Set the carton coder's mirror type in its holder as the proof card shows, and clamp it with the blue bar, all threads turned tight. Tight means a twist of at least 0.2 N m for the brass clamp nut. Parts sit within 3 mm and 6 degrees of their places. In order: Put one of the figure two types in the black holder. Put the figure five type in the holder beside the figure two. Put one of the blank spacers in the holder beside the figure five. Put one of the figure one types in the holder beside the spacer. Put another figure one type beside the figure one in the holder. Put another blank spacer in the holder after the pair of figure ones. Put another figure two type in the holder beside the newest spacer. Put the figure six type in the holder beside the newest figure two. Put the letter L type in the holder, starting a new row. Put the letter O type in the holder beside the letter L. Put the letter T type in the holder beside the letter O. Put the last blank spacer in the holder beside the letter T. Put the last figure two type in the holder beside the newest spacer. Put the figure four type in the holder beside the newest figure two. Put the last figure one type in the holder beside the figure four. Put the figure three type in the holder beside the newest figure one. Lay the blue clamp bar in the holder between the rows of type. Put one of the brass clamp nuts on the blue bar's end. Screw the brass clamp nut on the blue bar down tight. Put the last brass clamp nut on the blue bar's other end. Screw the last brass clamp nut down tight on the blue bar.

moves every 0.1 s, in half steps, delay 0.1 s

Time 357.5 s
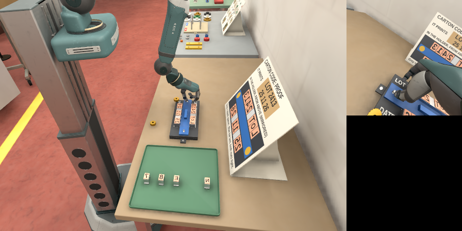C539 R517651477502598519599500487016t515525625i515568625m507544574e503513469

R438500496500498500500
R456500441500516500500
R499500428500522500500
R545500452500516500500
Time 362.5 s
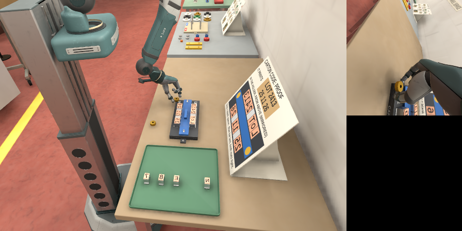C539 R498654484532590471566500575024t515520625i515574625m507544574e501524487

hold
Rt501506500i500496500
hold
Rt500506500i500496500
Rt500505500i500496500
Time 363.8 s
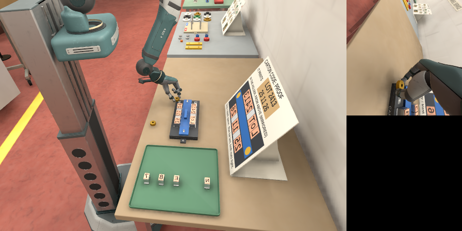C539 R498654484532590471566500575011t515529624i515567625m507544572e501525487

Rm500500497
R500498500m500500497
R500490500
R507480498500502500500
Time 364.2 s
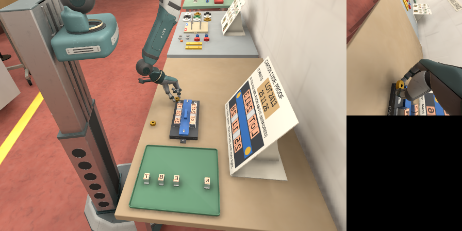C539 R498654484532590471566500575011t515529625i515567625m507544568e501525487

R527474490500506500500
R551472481500512500500
R561480476500514500500
R558488477500512500500
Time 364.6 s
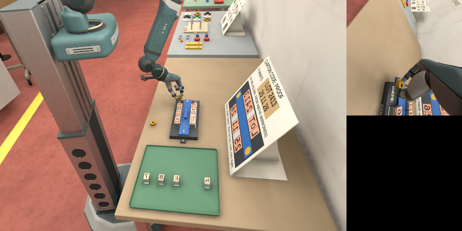C539 R503649482531590470569500572011t515529625i515567626m507544567e501518484

R539498483500508500500
R522504490
hold
hold
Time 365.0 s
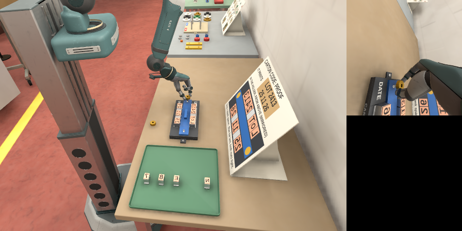C539 R511648478529590468574500568011t515529625i515567626m507544567e502514479

hold
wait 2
R499506497500500500500
R499512497
R499512497
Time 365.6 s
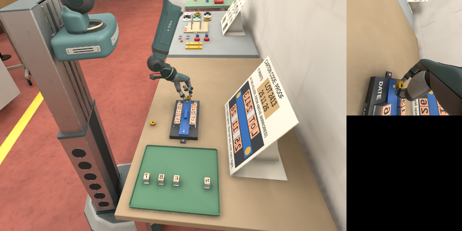C539 R512649478529590468574500568011t515529625i515567626m507544567e502515478

R498510499
R498508499
R502502501504506501500
R506500496522532516500
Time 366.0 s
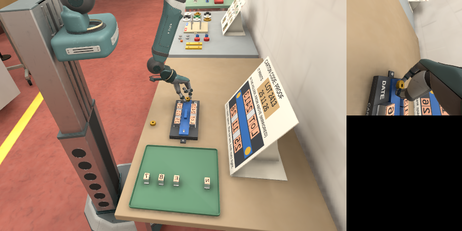C539 R511651478529590468574500568011t515529625i515567625m507544567e502517478

R509498492543562529500
R509498490554578528500
R505500491554580520500
R503500491555580512500t502505499i500496499m500500499
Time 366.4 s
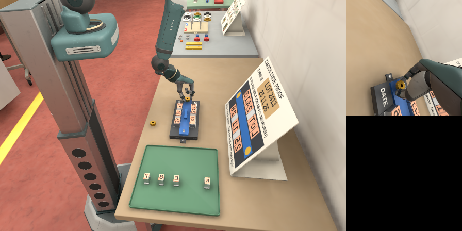C539 R512651478506599486593499537011t514529625i515567625m507544567e502512474

R501500490551574504500t503506498i500495499
R501502492534548501500
hold
R501498498503504499500
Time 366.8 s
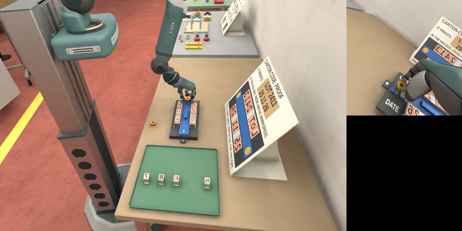C539 R512651477502598518599500489011t513529624i515566625m507544566e503514470

R500496500
R500494500t503506499i500497499
R500494500i501496499
hold
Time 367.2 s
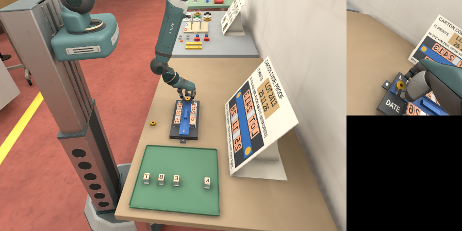C539 R512651477502598519599500487012t514529624i515566625m507544566e503514470

R502496501t503507499
hold
hold
hold
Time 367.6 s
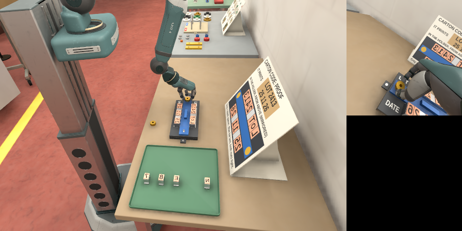C539 R512650477503598519599500487012t514528625i515566625m507544566e503514470

Rt501503499i500498499
Rt500499500i500499500
Rt500498500i500502500
Rt500496500i500505500
Rt501494500i500506500m500500502
Ri500503500m500500505
Rt501498499m499500506
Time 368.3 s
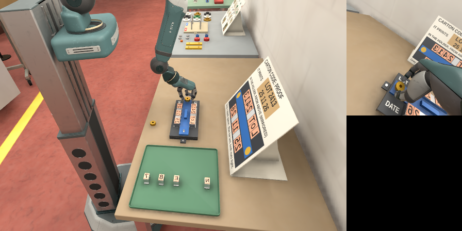C539 R512650477503598519599500487020t515523625i515571625m507544567e503513470

Rm499500505
R500502500t500506499i500498500
R500506500t501512499i501492499m500500501
R499506497t500501500i500498500m500500501
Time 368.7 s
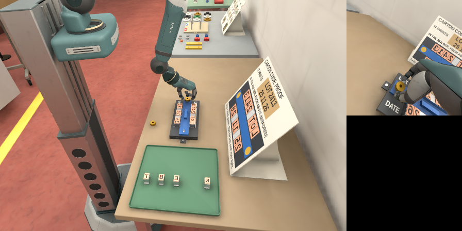C539 R512650477503598519599500487018t515524624i515571625m506543573e503513470

R494502487500504500500t500506499i500492499m500500499
R502500475500508500500t499498500i499501500m500500501
R523500468500510500500
R535500497500502500500
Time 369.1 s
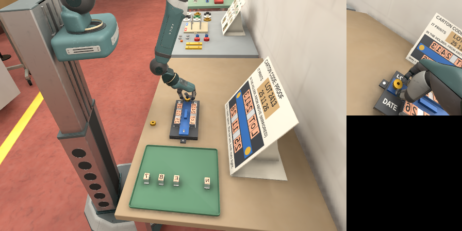C539 R512651474503598519599500483012t515528624i515566625m506543573e504514468

R528500549500486500500
R500500571498478499500t503501500
R463500555498482499500t511507501
R447500501500498500500t510511500
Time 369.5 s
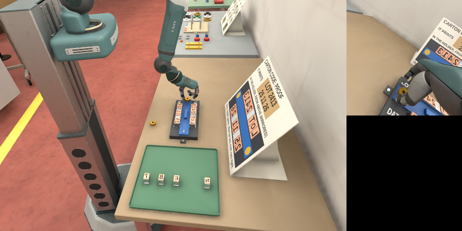C539 R514651482502598518600500492021t512520624i515568625m506543574e503513472

R456500441502518501500t502503500
R495500425502524501500
R537502447499516502500t498499500i499491499
R559500500500500500500
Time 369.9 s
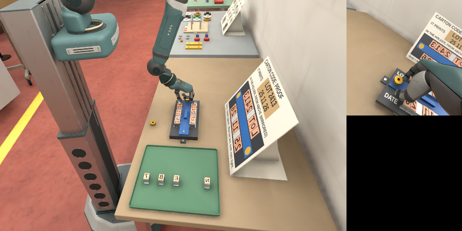C539 R509651473503598519598501483016t516526624i515571625m506543574e504515468

R542500558500484500500i500498500
R501500572500478500500
R462500551501484498500t510507500
R446502499501500498500t509510499
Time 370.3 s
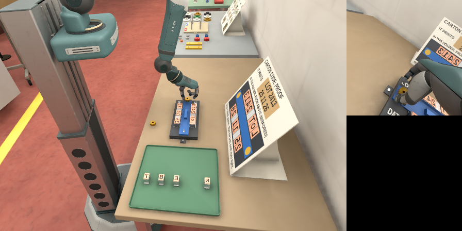C539 R514651482501598518600500492020t512521625i515568625m506543574e503513473

R458500442501516498500t503503500
R497500427500522500500t501500500
R537502447501516503500
R557500500500502500500t499499500i500494499
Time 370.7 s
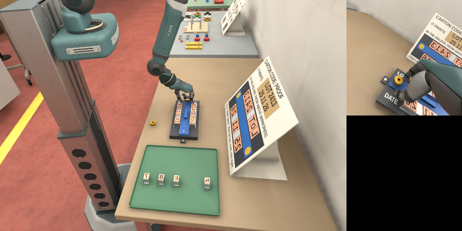C539 R509651473503598519599500483016t516526624i515570626m506543574e504516468

R544500557500484500500i500499500
R503500573500478500500
R462500551501484498500t510508500
R444500498500498500500t508511499
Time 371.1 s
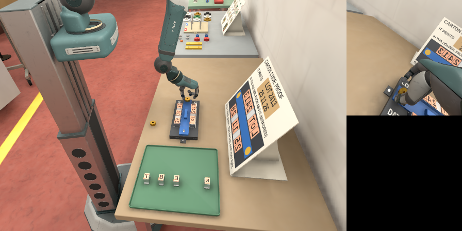C539 R514651482502598519600500492021t513521625i515569625m506543574e503513473

R456500441500516500500t502503500
R499500426502524501500
R537502447501518503500t498499500
R557500500500502500500i500493499
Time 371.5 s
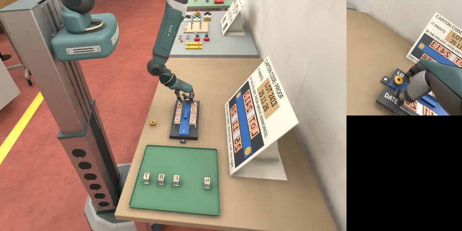C539 R510651473503598519598501482017t516526624i515571626m506543574e504516468

R543500556498484499500i500498500
R503500573498478499500
R464500551501484498500t510507501
R446502499500498500500t510511500
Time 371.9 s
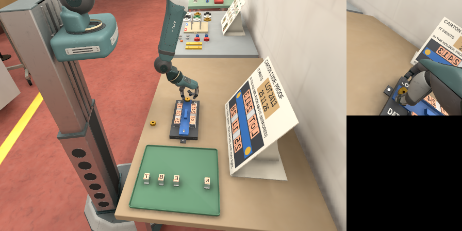C539 R514651482501598519600500492020t512521624i515568626m506543574e503513472

R456500443500516500500t503503500
R488500433503520499500t501500500
R511502466t498499500
R526500498500500500500i500491498
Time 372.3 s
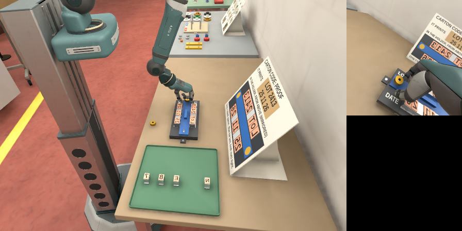C539 R508651474503598519599500484017t516526625i515571626m506543574e504516468

R518500508i500498499
R508500503
hold
hold
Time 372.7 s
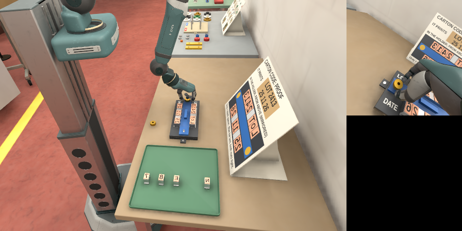C539 R512651475503598519599500485015t515526625i515568625m506543574e504515468

hold
hold
R496500499
hold
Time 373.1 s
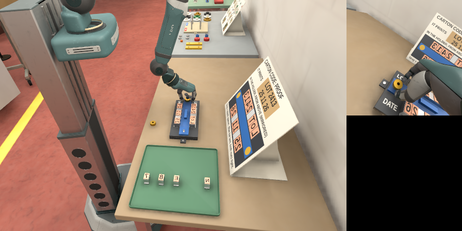C539 R512651475503598519599500485015t515526625i515568625m506543574e504515468

R513500487500504500500
R533500483500506500500
R535500522500494500500
R518500567500480500500
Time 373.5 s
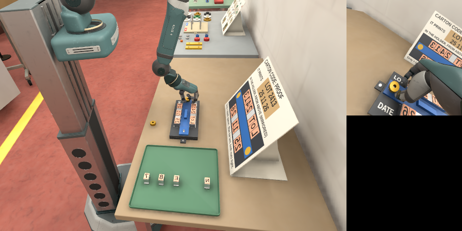C539 R515651473503598519598500483017t513523625i515568625m506543574e504514466

R478500566500480500500t507504500
R449500534t512511500
R447502470500508500500t506507499i500501500
R474500426500522500500t501501500
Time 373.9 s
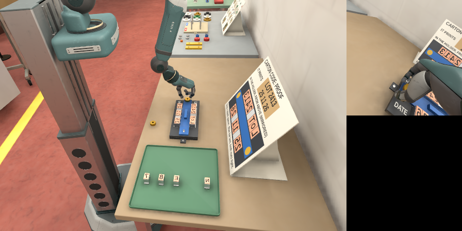C539 R509651482501598518600500493015t515526624i515568625m506543574e503515475

R518502432501520503500i499498500
R551502468i499490499
R553500530500492500500i499497500
R527500572500480500500i500499500
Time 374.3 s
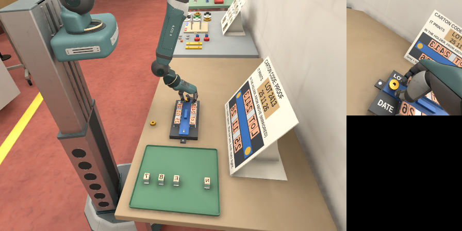C539 R515652473503598519598501483017t514524625i515568625m506543574e504515466

R483498564501480498500
R451498528t510511499
R445502469500508500500
R473502428500522500500t501501500
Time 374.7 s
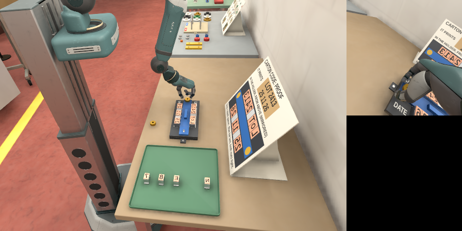C539 R509651482501598519600500493016t516525624i515568625m506543574e503515475

R518502434499520502500t499499500
R551502468i499490498
R554500528500492500500t499500500i500497499
R527500572500480500500
